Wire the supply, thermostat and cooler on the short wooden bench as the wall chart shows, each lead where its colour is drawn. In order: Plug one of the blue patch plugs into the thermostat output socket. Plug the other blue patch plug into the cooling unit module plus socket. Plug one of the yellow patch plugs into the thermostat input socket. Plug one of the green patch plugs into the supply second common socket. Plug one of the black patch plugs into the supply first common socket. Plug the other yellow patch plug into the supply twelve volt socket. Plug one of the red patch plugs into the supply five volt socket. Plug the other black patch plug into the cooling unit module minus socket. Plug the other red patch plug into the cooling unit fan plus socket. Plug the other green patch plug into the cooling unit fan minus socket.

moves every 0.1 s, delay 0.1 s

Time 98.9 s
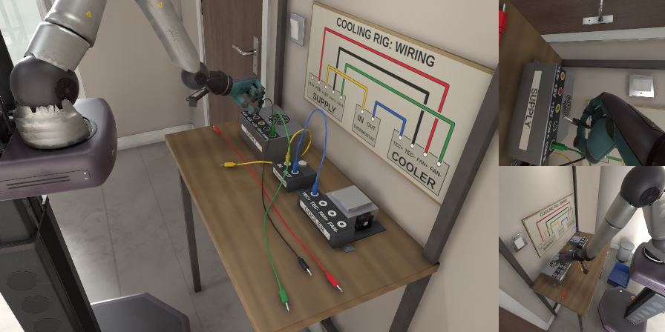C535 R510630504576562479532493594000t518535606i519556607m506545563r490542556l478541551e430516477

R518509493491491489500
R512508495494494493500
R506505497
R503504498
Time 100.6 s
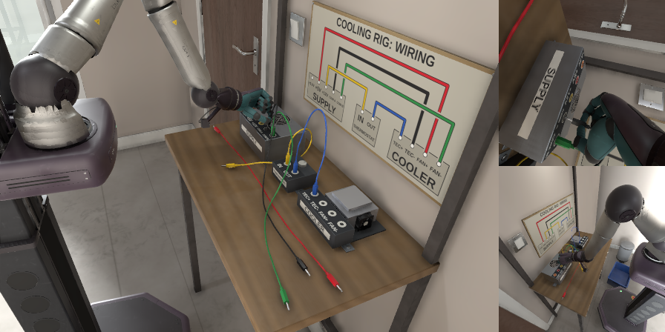C535 R518637502585550481521500598000t518535606i519556607m506545563r490542556l478541551e436527484

R500502499
hold
hold
hold
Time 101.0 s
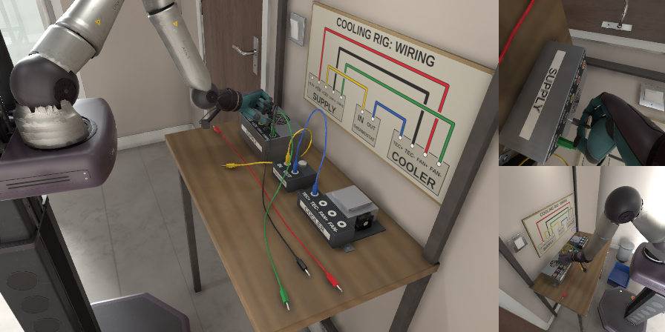C535 R518638502585550482521500598000t518535606i519556607m506545563r490542556l478541551e436527484

hold
R496500498
R493501498
R491503498
R491505498
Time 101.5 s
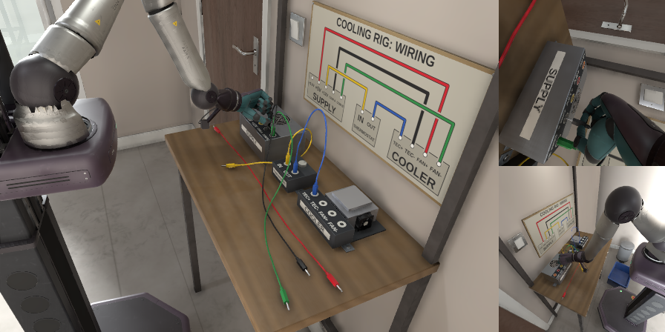C535 R517638502585550482521500598000t518535606i519556607m506545563r490542556l478541551e436527484

R493508497
R495511497
R497512496
R498511496
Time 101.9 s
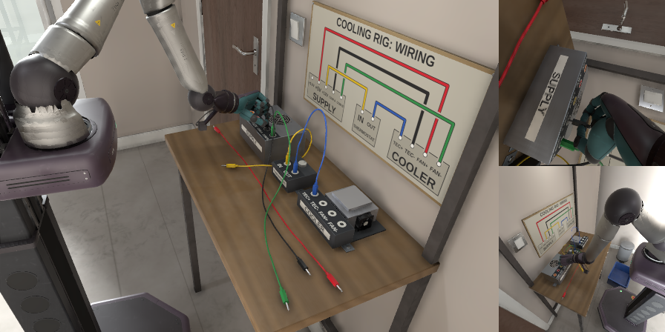C535 R515640502585549482521499598001t517535606i519556608m506545563r490542556l478541551e436529486

R498512495
R499512496
R498511496
R497509497
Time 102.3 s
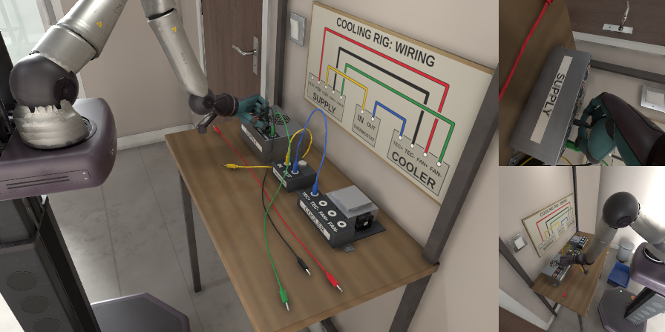C535 R515642502585550482521499598000t516535605i518557608m506545563r490542556l478541551e437531486

R497508498
R499507499
R499504499
R499502499
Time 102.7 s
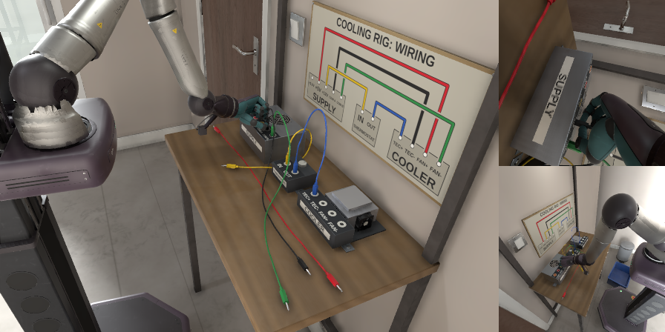C535 R515642502585550482521499598000t515535605i518557608m506545563r490542556l478541551e437531487

R498501499
hold
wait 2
R498500499
R499498499
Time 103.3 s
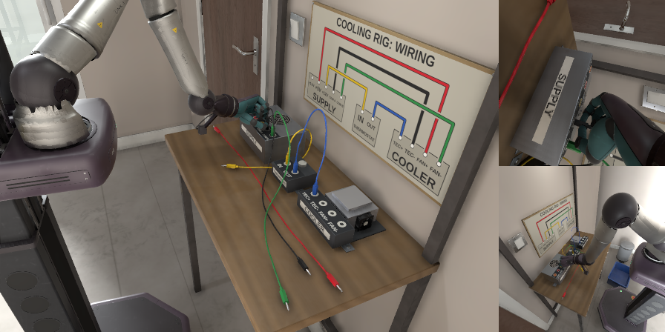C535 R515642502585550482521500598000t516535605i518557608m506545563r490542556l478541551e437531486

hold
R499497499
hold
hold
hold
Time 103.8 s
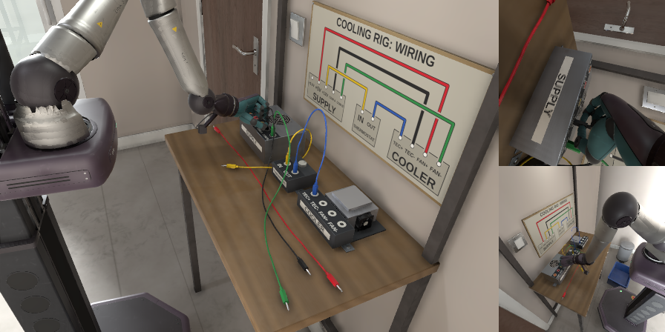C535 R515642502585550482521500598000t517535606i518556608m506545563r490542556l478541551e436530486

Rt501509496i502491495
Rt499500500i500499500
Rt500498500i500502500
Rt500496501i499504499
Rt500493499i499509499m500499503r500499502l500499501
Rt500492500m500499507l500499504
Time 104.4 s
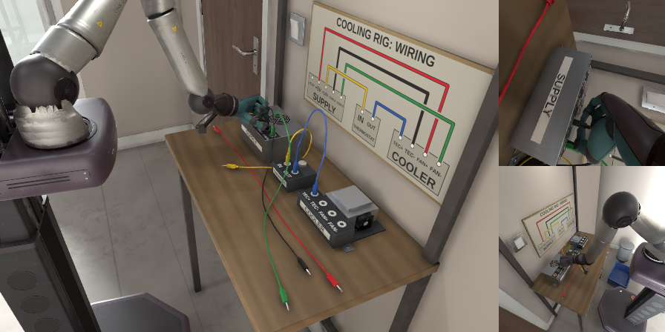C535 R515641502585550482521500598006t517531607i518560608m506545563r490542556l478541551e436530486

R499500498t501497500m500498507r500499506l500499503
Rt501501500i500501500m500500506r500499504l501499505
Rm500500505l501499504
Rt500501500r500500502l501499504
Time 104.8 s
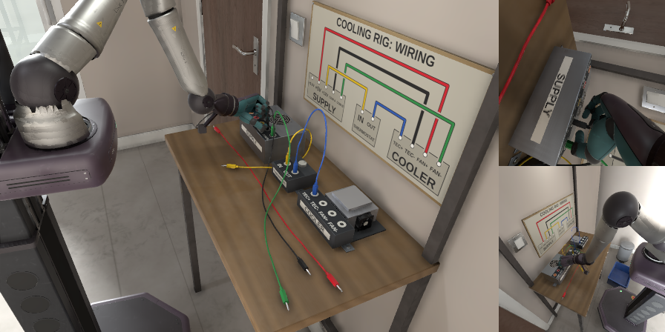C535 R515641502585550482521500598012t517527606i517566608m506543571r490540562l478540556e436530486

R498499499r500500502l500500502
R497498499r500500502
R492495500r500500502l500500501
R485491499r500500502
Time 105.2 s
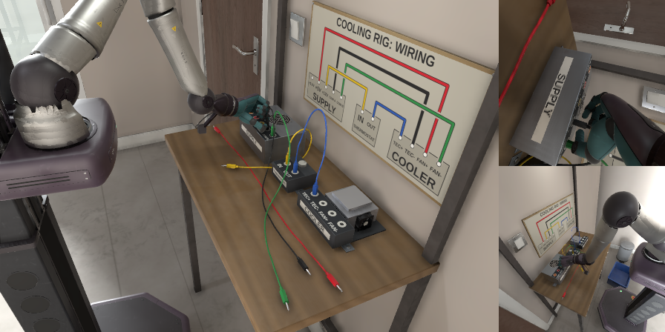C535 R515641502585550482521500598012t517528606i517566608m506543574r490540564l478539559e436530486

R478488497500500502500
R474486493500499506500
R473487489500498512500
R474488485500496517500
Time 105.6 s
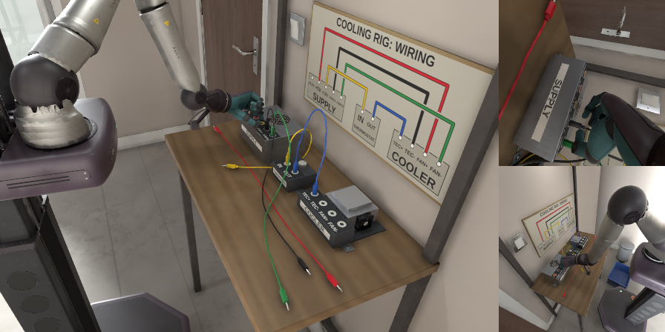C535 R507638501583553482520501598012t517528606i517566608m506543574r490540566l479539560e432522483

R475490481500495521500
R476492478500494523500
R477493476500494525500
R478494475500494525500
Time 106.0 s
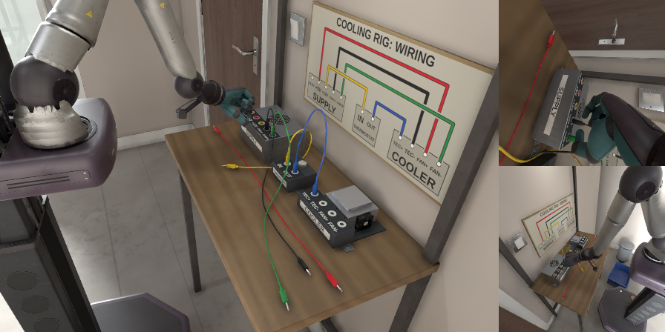C535 R500636497571569486515504599012t517528606i517566608m506543574r490540566l479539560e435513472

R479495475500494525500
R479497475499494525500
R481500475499494524500
R484503476500494522500e534498432
